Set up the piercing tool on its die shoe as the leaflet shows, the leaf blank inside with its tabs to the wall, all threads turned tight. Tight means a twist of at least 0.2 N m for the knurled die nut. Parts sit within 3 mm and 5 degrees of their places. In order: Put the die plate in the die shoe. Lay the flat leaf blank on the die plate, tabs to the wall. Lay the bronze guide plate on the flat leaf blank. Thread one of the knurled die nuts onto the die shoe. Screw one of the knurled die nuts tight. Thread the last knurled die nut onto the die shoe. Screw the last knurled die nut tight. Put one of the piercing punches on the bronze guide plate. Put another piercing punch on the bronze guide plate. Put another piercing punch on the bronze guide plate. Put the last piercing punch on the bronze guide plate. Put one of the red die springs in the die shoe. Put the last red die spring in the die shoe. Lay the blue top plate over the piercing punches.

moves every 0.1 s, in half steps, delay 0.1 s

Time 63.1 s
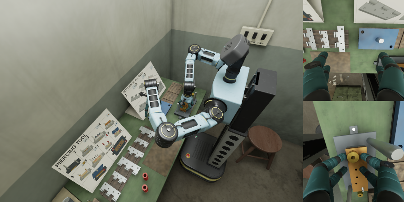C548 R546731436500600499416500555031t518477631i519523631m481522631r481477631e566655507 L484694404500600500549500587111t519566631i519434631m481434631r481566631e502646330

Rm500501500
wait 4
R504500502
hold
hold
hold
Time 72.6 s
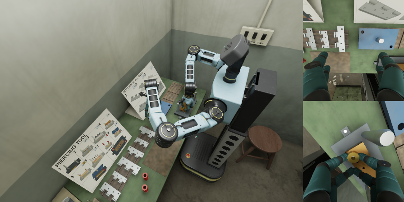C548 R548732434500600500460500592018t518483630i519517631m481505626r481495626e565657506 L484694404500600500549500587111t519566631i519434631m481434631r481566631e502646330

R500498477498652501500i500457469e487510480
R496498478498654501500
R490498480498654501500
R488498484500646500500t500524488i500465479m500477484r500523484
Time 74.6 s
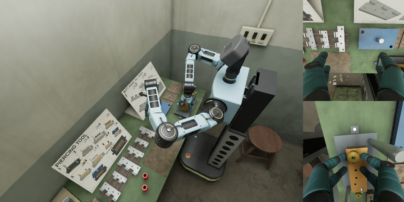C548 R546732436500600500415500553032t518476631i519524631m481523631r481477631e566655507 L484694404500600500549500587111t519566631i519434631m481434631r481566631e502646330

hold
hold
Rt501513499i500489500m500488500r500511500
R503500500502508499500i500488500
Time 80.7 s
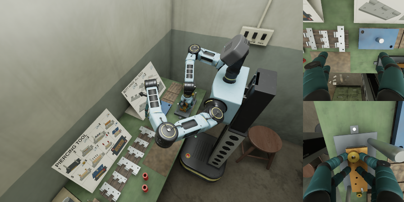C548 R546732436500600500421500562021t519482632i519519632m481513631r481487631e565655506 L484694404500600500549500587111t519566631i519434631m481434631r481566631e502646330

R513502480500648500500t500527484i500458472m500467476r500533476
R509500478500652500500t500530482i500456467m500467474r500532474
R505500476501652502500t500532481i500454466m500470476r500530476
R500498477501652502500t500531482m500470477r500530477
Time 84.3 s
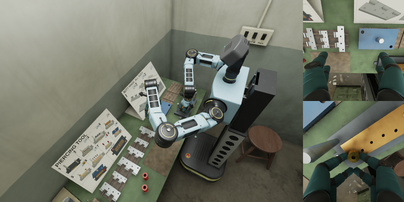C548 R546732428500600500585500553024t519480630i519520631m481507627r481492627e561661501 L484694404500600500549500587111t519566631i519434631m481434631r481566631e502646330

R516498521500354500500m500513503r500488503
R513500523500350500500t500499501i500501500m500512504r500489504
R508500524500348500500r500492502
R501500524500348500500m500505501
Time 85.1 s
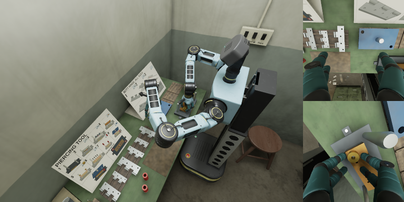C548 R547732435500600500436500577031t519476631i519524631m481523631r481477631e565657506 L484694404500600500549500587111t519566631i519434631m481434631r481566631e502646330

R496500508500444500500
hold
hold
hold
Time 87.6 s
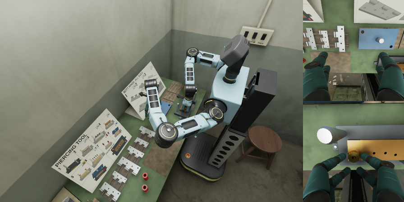C548 R548732430500600500540500592032t518476631i519524631m481517629r481484629e562659503 L484694404500600500549500587111t519566631i519434631m481434631r481566631e502646330

R501500524500348500500m500505501r500495501
R495498524500346500500r500497501
R491500522500348500500e511480514
R489500519500356500500t501507499i500495500m500494500r500505500
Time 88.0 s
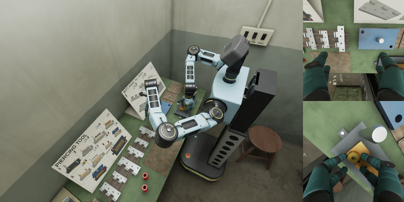C548 R547732434500600500455500589031t518477631i519524631m481523631r481478631e565657505 L484694404500600500549500587111t519566631i519434631m481434631r481566631e502646330

R493500513500396500500t501513499i500489500m500489500r500512500
R496500505500450500500t500512500m500489500
R506500498500526500500t500499500i500490500m500495500r500505500
R511500491500590500500i500501500m500496500r500504500
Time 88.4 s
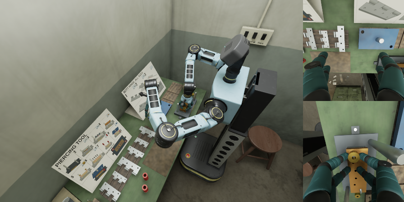C548 R546732436500600500415500553021t519483632i519520632m481514631r481487631e565655506 L484694403500600500549500587111t519566631i519434631m481434631r481566631e502646330

R515500486500632500500t500515494i500481492m500484493r500516493
R515500481500648500500t500529487i500466481m500469481r500531481
R510500477500652500500t500536479i500456468m500462469r500538468
R506500478500652500500t500534480m500467472r500533472
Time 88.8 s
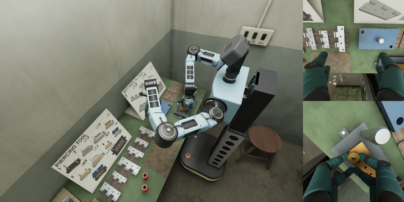C548 R548732433500600500471500596019t519483631i519518631m481505628r481495628e565657505 L484694404500600500549500587111t519566631i519434631m481434631r481566631e502646330

R501498479500654500500t500532481i500456468m500468473e488510484
R497498480500654500500m500468474
R493498480500654500500
R489498483500644500500t500525488i500464479m500474482r500526482
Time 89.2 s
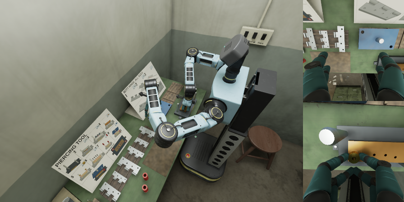C548 R547732430500600500555500584018t519484631i519518631m481505628r481496628e562659503 L484694404500600500549500587111t519566631i519434631m481434631r481566631e502646330

R493498488500602500500t500509497i500486495m500490495r500510495
R500498493498548501500t500499500i500501500m500501500r500499500
R508498501498472501500t500497500i500503500m500503500r500497500
R516498508500412500500t500495500i500504500m500505500r500495500
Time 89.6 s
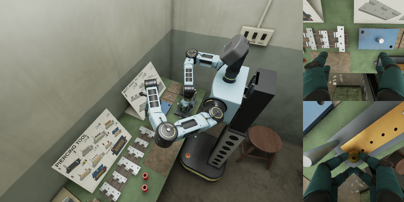C548 R545732428500600500590500544022t519482631i519520632m481507628r481494628e561661501 L484694404500600500549500587111t519566631i519434631m481434631r481566631e502646330

R518500514500370500500t499493499i500506499m500512501r500487501
R517500519500354500500t499493499i500504499m500513502r500486502
R513500523500348500500t499498500i500501499m500512502r500488502
R507498525500348500500i500499500m500507502
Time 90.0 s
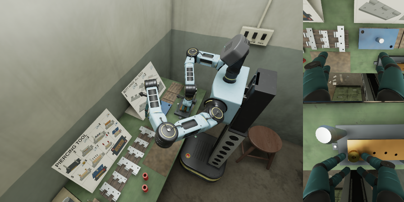C548 R548732430500600500540500592034t519475630i519525631m481517629r481482630e562659502 L484694404500600500549500587111t519566631i519434631m481434631r481566631e502646330

R501498524500348500500m500504501r500496501
R495498524500348500500
R491500522500348500500
R489500519500356500500m500501500
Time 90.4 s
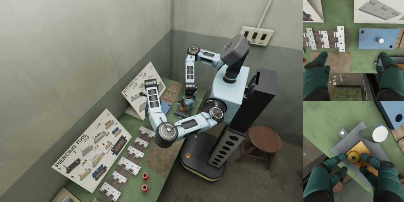C548 R547732434500600500455500589032t518476631i519524631m481523631r481477631e564657505 L484694404500600500549500587111t519566631i519434631m481434631r481566631e502646330

R491500512500398500500
R495498506500444500500
R500498503
hold
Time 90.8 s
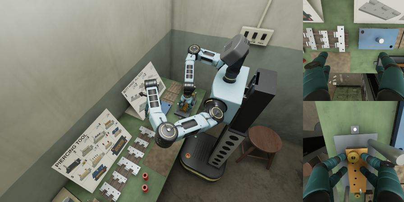C548 R546732436500600500415500552032t518476631i519524631m481523631r481477631e565656506 L484694404500600500549500587111t519566631i519434631m481434631r481566631e502646330

hold
hold
R504502502t500512500i500488500m500489500r500511500
R504502502498506501500e502496499
R509502496497546500500t500511500i500488500m500489500r500511500
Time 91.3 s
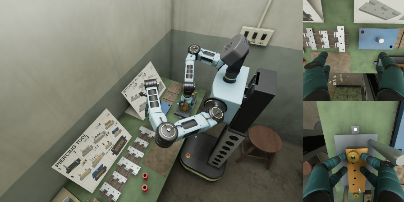C548 R546732436500600501414500551028t518478631i519522631m481522631r481478631e565656507 L484694404500600500549500587111t519566631i519434631m481434631r481566631e502646330

R513500490500594500500t500507496i500488495m500491496r500509496
R513502485500632500500t500518490i500470483m500477486r500523486
R513502480500648500500t501528482i500457469m500466474r500534474
R509500478500652500500t501530483i500458469
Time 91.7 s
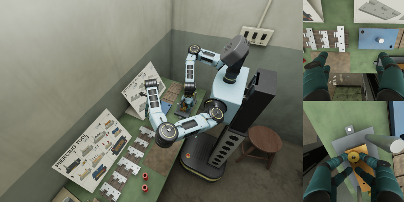C548 R547732435500600500442500581020t518482631i519518632m481507628r481493628e565656506 L484694404500600500549500587111t519566631i519434631m481434631r481566631e502647330

R505498476500652500500t501531483i500457469m500471478r500529478
R500498477500654500500
R494498479500654500500
R488498481500654500500
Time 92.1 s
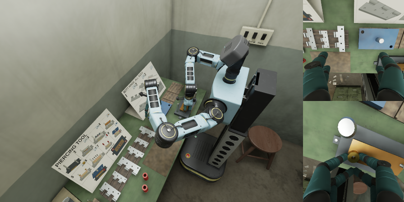C548 R548732431500600500525500597018t519483630i519517631m481505626r481495626e563659504 L484694404500600500549500587111t519566631i519434631m481434631r481566631e502647330

R488498484500644500500t500524489i500465479m500477485r500523485
R490498490498604501500t500509497i500487495m500492496r500508496
R498498497498548501500t500499500i500501500m500501500r500499500
R505498504500472503500t501497500i500503500m500503500r500497500e501488502
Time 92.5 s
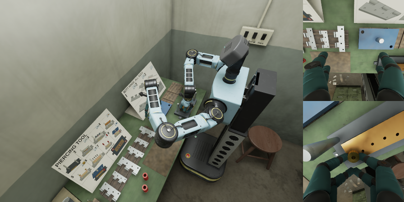C548 R546732428501600500587500549019t518483630i519518631m481505626r481495626e562662501 L484694404500600500549500587111t519566631i519434631m481434631r481566631e502646330

R514498509501412502500t501495500i500504500m500504500r500496500
R517500515501372502500
R517500519500354500500t500498500m500504501r500496501
R511500524500348500500i500502500m500509503r500491503
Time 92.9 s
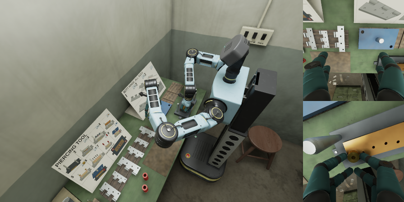C548 R547732429500600500566500575028t519478630i519522631m481509627r481491627e562660502 L484694404500600500549500587111t519566631i519434631m481434631r481566631e502646330

R508500524500348500500t500500501m500511504r500489504
R501498524500348500500m500510503r500490503
R497498522500348500500t500499501m500507502r500493502
R491498522500348500500r500495501
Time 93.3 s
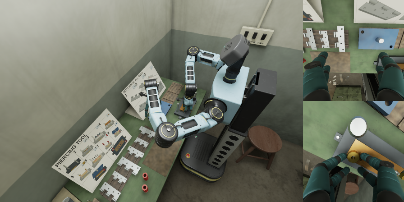C548 R548732433500600500486500599030t519477631i519523631m481519630r481482630e564657505 L484694404500600500549500587111t519566631i519434631m481434631r481566631e502646330

R489500519500356500500t500506500i500494500m500496501r500505501
R490500513500396500500t500513500i500488500m500489501r500511501
R496500505500450500500i500488500r500511500
R506498498500526500500t500508496i500487495m500489495r500511495
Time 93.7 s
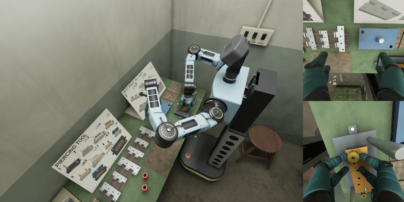C548 R546732436500600500419500558023t519481632i519520631m481518631r481482631e566656507 L484694404500600500549500587111t519566631i519434631m481434631r481566631e502646330

R511500491500590500500t500519489i500470484m500476485r500524485e496502495
R513500485500632500500t500527483i500458471m500467475r500533475
R513500480500648500500t500529483i500458470m500471478
R510498477500652500500t500531482i500457469m500470477r500530477
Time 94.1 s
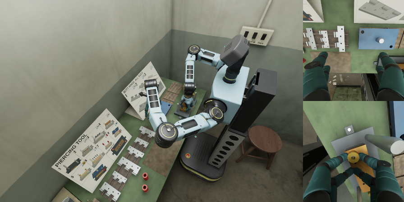C548 R547732435500600500442500581019t519483630i519517631m481505626r481495626e565656506 L484694404500600500549500587111t519566631i519434631m481434631r481566631e502646330

R506498478500654500500t500531483
R500498477500654500500
R496498478500656500500
R484498482501656502500
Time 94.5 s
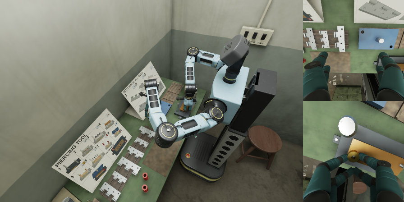C548 R549732431501600500524500597017t517484630i519517631m481505626r481495626e563659503 L484694404500600500549500587111t519566631i519434631m481434631r481566631e502646330

R476498488501648502500t502522489i500466479m500477484r500523484
R474498499501606502500t501506497i500490496m500491495r500509495
R480498510500550503500t500495501i500507502m500501500r500499500
R491498522500474503500t501492501i500510502m500503500r500497500
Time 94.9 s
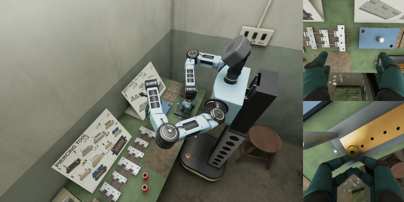C548 R548732426501600500587499550006t516489629i519511629m481505626r481495626e561662500 L485694402500600500549500587111t519566631i519434631m481434631r481566631e502646330

R504500525500412503500t501492501i500509501m500505500r500495500
R513500523501370502500t501492500i500506500m500511502r500489502e507478510
R516498518501352502500t502493501m500512503r500487503
R513498517501348502500t502495501i500502500m500511504r500488504
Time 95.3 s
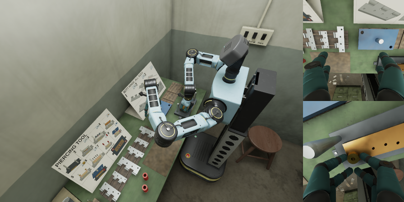C548 R547733430500600499567500574028t516478630i519522631m481511627r481490627e562661503 L484694404500600500549500587111t519566631i519434631m481434631r481566631e502646330

R509500521500348500500t502500501m500508503
R502500526500348500500t501502500r500495501
R497498525500348500500m500503501r500497501
R493498523500348500500
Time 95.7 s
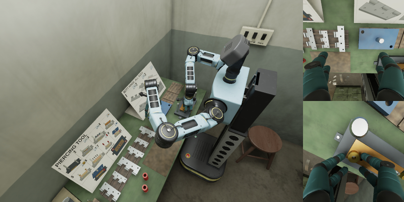C548 R548732433500600500486500599033t519475631i519524631m481522631r481478631e564657505 L484694403500600500549500587111t519566631i519434631m481434631r481566631e502646330

R489500519500356500500t500501500
R491500512500398500500
R495500506500444500500
hold
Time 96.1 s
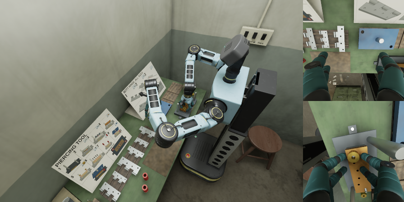C548 R546732436500600500419500558032t519476631i519524631m481523631r481476631e566656507 L484694404500600500549500587111t519566631i519434631m481434631r481566631e502646330

hold
hold
R503498500
R503492500
R503482500498498501500
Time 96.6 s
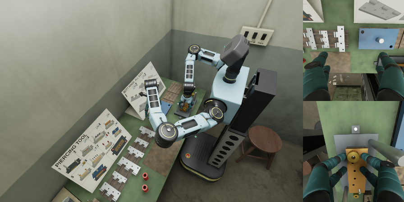C548 R546732436500600500414500551031t519477631i519524631m481523631r481476631e566656507 L484694404500600500549500587111t519566631i519434631m481434631r481566631e502646330

R503478500t500511500i500489500m500488500r500512500
R503484500500502500500i500488500
Rt500511500i500488500r500512500
Rt500498500i500501500r500506500
